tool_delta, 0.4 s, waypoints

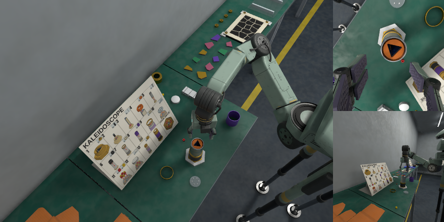R 113 888 436, 0 100 0, -100 0 -6, 69. Base. Camera 1088, -2 85 52, 100 3 0

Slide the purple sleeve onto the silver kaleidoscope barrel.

R500500500 B493499505
